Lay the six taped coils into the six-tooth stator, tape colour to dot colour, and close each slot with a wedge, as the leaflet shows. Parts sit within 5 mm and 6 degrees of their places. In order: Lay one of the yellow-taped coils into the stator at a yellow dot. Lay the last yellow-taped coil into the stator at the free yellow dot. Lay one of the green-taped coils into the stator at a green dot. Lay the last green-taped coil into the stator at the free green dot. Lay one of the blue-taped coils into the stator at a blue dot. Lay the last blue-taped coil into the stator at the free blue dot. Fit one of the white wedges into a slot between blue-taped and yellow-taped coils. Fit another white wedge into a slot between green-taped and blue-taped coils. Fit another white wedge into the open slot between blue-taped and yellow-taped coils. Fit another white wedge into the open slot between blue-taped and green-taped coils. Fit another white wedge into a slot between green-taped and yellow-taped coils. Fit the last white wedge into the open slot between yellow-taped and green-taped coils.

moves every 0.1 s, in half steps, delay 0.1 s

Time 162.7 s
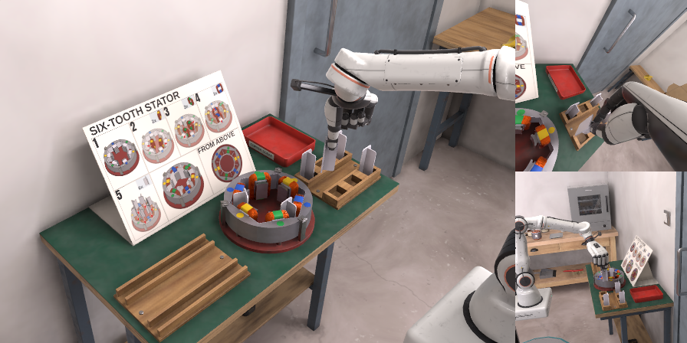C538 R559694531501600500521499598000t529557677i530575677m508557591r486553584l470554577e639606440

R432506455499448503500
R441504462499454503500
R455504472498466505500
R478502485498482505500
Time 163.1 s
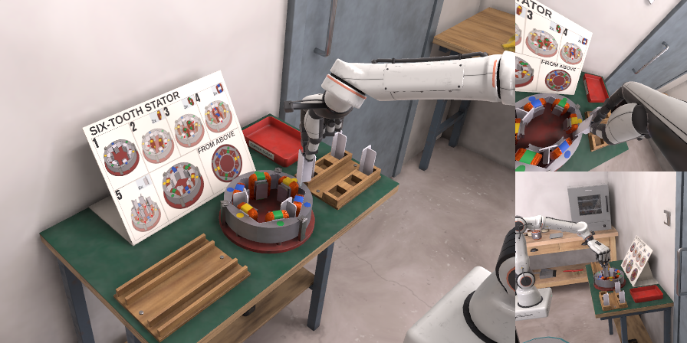C538 R544695521502600501483499599000t529557677i530575677m508557591r486553584l470554577e640606439

R494500494
hold
hold
hold
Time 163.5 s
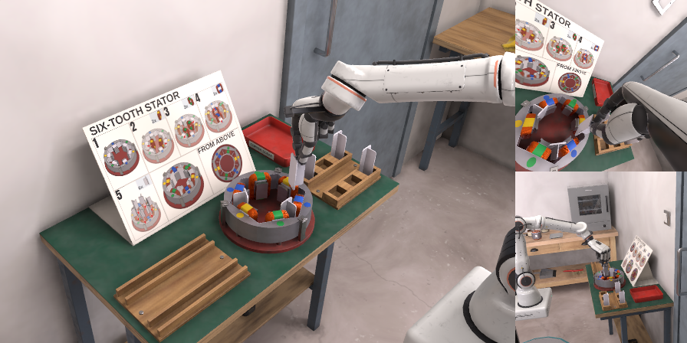C538 R541695519500600500475500597000t529557677i530575677m508557591r486553584l470554577e641606439

hold
R501510497498504501500
R501520497497506499500
R501522497499504498500
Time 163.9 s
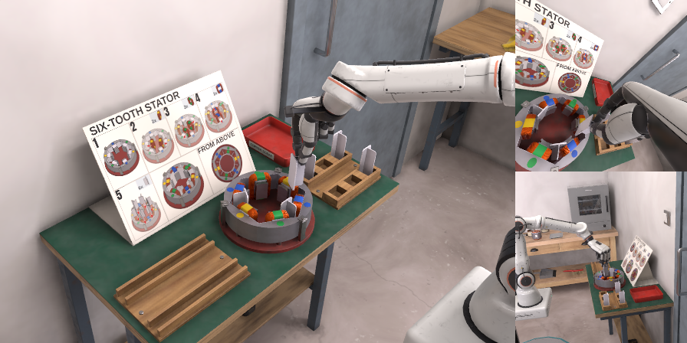C538 R541696519499600500477500597000t529557677i530575677m508557591r486553584l470554577e641606439

R502518499
R502514499
R500510500
R500506500
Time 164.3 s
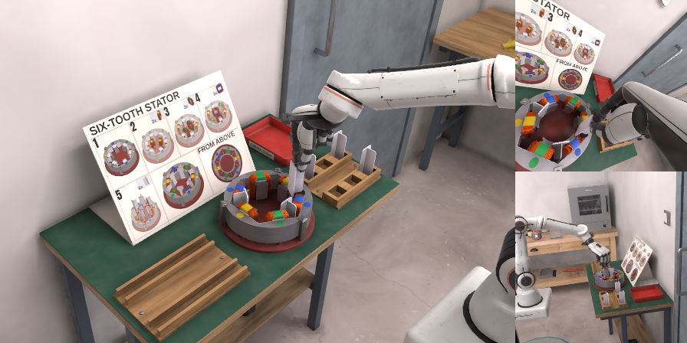C538 R541701519500600499478501598000t529557677i530575677m508557591r486553584l470554577e639606440

R500504500
R502504499
R502506499
R502506499
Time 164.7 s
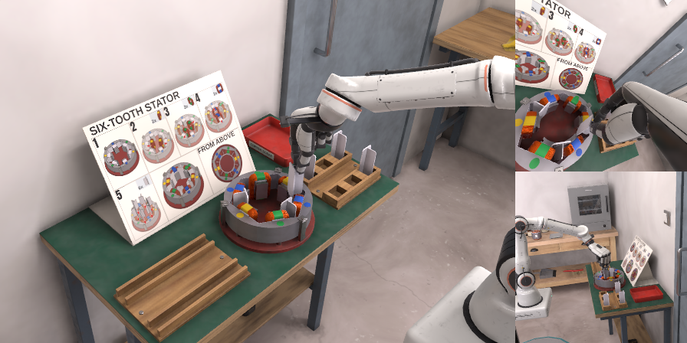C538 R540702519500600499478501598000t529557677i530575677m508557591r486553584l470554577e638606440

R503506501
R503504501
hold
hold
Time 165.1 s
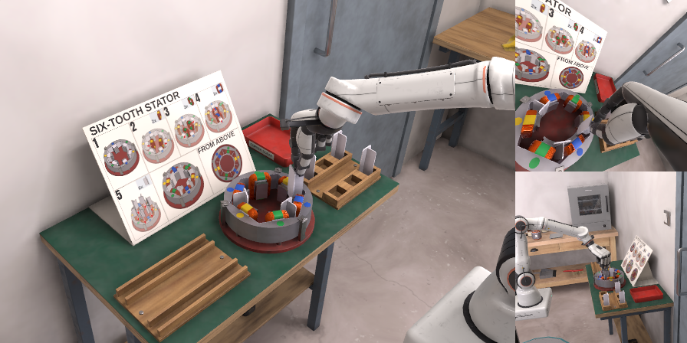C538 R541704519500600499478501598000t529557677i530575677m508557591r486553584l470554577e638606440

hold
R503520501500498500500
R503542501
R503552501498496501500
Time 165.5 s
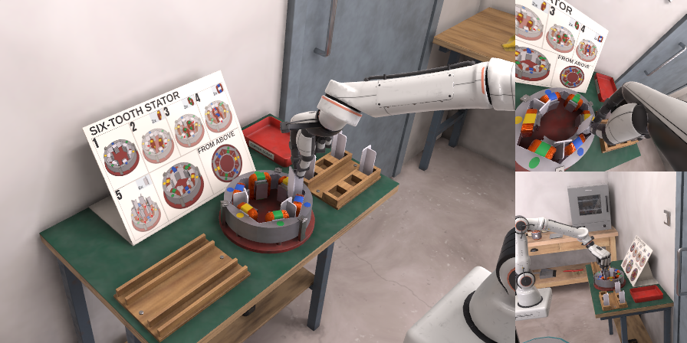C538 R541707519501600499478501597000t529557677i530575677m508557591r486553584l470554577e637607441

R503548501
R503536501
R503524501
R503510501
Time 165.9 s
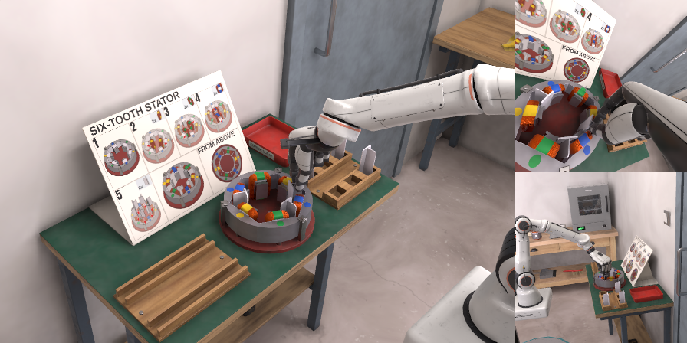C538 R541716519500600499476501597000t529557677i530575677m508557591r486553584l470554577e634607443

hold
R502502499t499501499i499497499
Rt499501498i498496499
Rt503491499i499506500
Rt507490499
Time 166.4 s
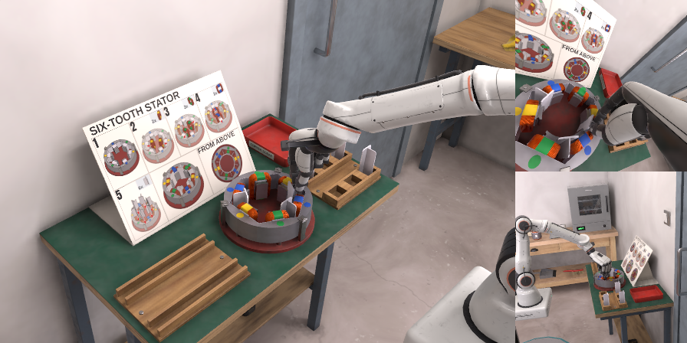C538 R541717519500600499476501597000t529556676i529576677m508557591r486553584l470554577e634607443

Rt508486500i501506500
Rt507480502i502506500
Rt502485503i503506500
Rt498495502i503506500
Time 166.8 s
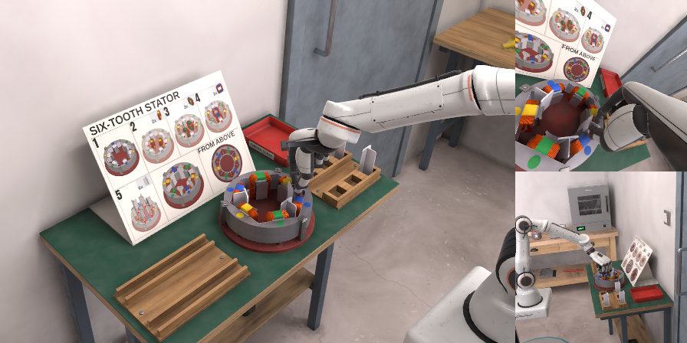C538 R541717520500600499476501597001t536548674i530582676m508557591r486553584l470554577e634607443

Rt494505501i502505500
Rt492510501i500504501
Rt491510500i498501501
Rt493508500i497495500
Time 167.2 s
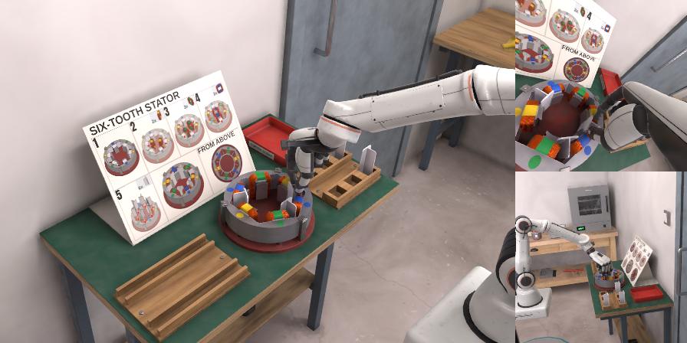C538 R541717519500600499476501597000t531551676i532587676m508557591r486553584l470554577e634607443

Rt501497501i497494500
Rt507488502i498494500
Rt511482502i499498501
Rt512482502i501502501
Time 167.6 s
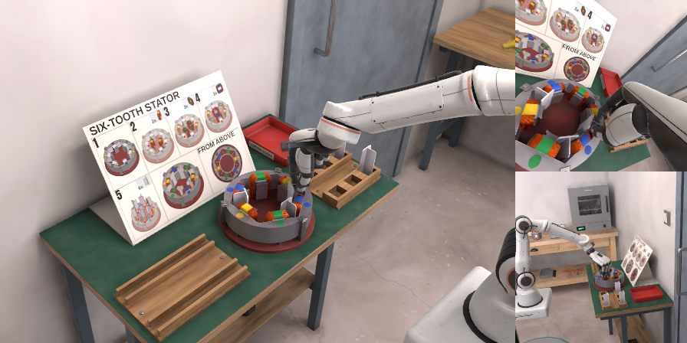C538 R541717519500600499476501597000t527555676i528580676m508557591r486553584l470554577e634607443

R500496496t513479501i502504500
R503480496t508480502i502504500
R506458503500504500500t501484502
R523450535500518500500t493501501
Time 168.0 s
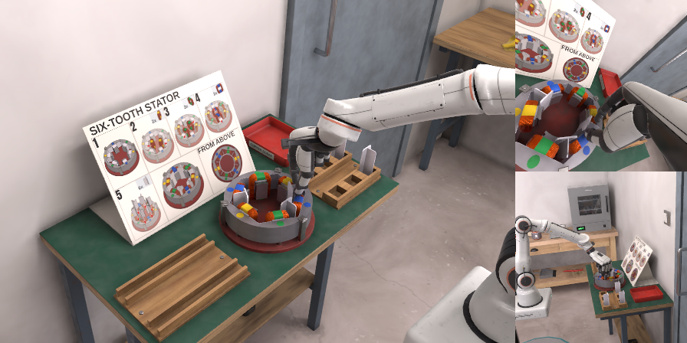C538 R541715519500600498476501597014t540535677i530583676m508557591r486553584l470554577e635607442

R543460568500534500500t490512500i500501501
R556482588500546500500t492513499i499502501
R563492596502552499500t496509499
R564498597501552497500t498505499
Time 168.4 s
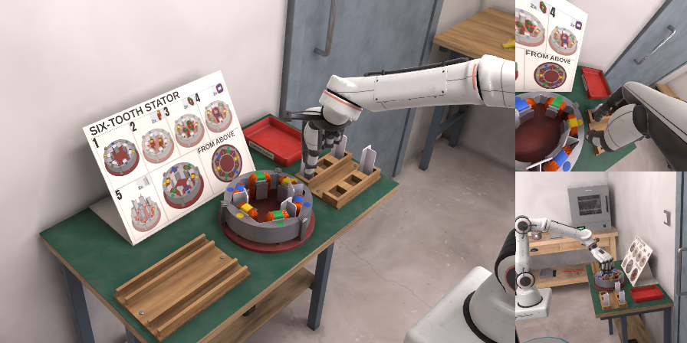C538 R549707532499600498499502600009t531541678i530585678m508557591r486553584l470554577e634607444

R566498601503554496500
R565498599504554498500
R563498596504552498500
R563498596503550496500
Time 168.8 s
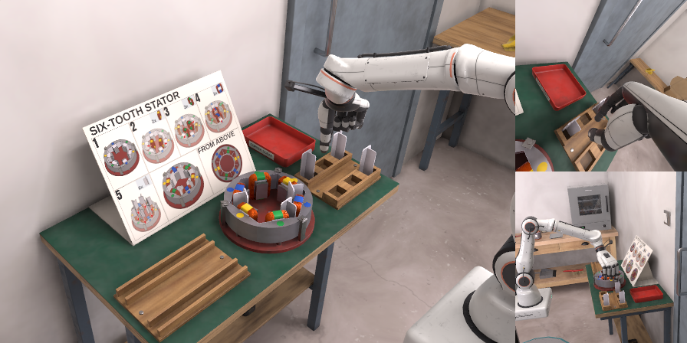C538 R562707553499600499538502592005t529546677i529586678m508557591r486553584l470554577e627610454

R560500590503550496500
R546500568502538499500
R532498546502526499500
R520498524
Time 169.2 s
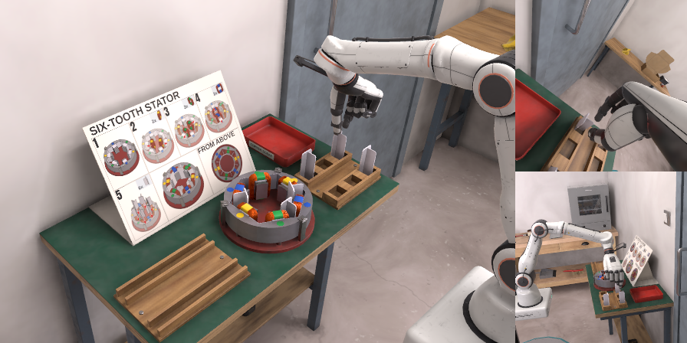C538 R574707572499600499567502574005t529546677i529586678m508557591r486553584l470554577e620616467

hold
hold
R499498498502500499500
R500500500
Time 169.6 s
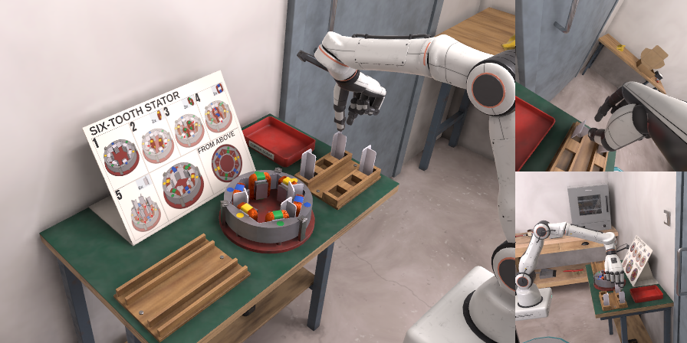C538 R576707575499600500571501570005t529546677i529586678m508557591r486553584l470554577e619617470

R502512499
R502524499
R501532497500502500500
R501532497
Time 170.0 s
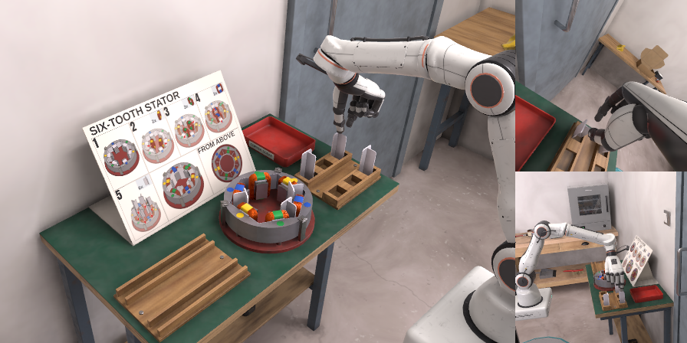C538 R576710575500600500571500570005t529546677i529586678m508557591r486553584l470554577e618618470

R502530499
R502526499
R501512497
R501502497502500499500
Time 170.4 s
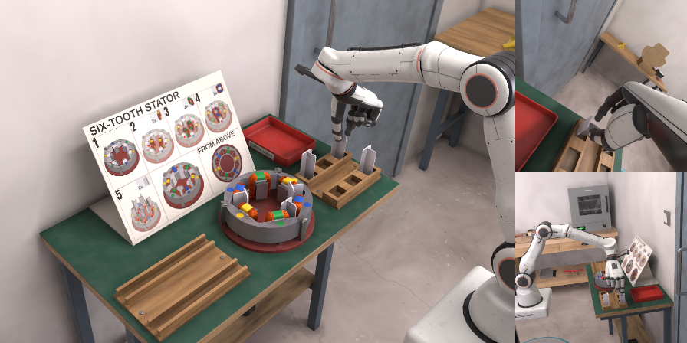C538 R576717575500600500572500570005t529546677i529586678m508557591r486553584l470554577e617619472

hold
hold
Rt500512499i501494500
hold
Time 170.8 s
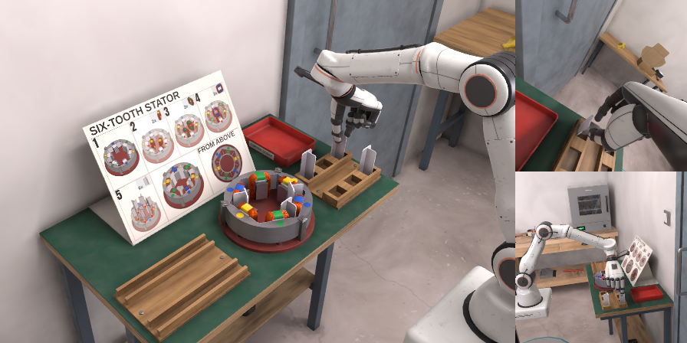C538 R576717575500600501572499570005t529546677i529586678m508557591r486553584l470554577e617619472

Ri500494500
Ri499492499
hold
Ri499493498
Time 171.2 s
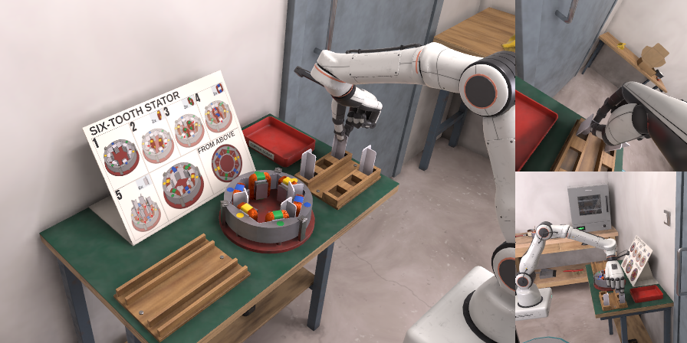C538 R576717575500600501572499570000t529557676i530579678m508557591r486553584l470554577e617619472

Rt499502500i500492497
Rt499504499
Rt499506498
Rt501509497
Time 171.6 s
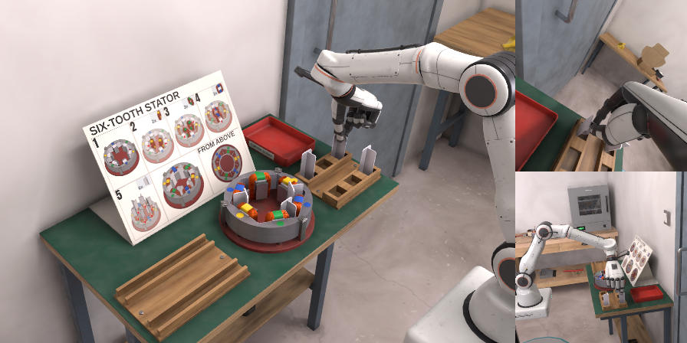C538 R576717575500600501572499570000t528555677i530574677m508557591r486553584l470554577e617619472

Rt502511497i499496498
hold
hold
hold
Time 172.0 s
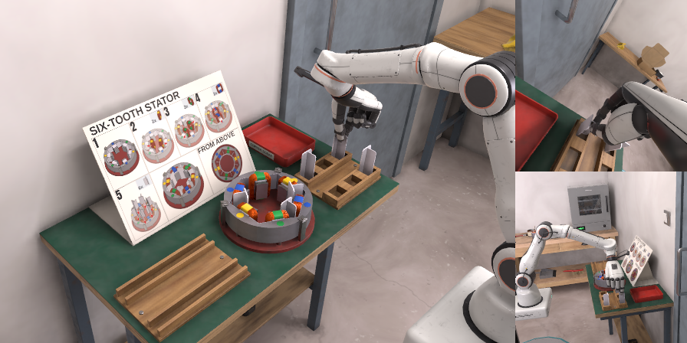C538 R576717575500600501572499570000t529557677i530576677m508557591r486553584l470554577e617619472

hold
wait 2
R501472497
R501442497
R502418499
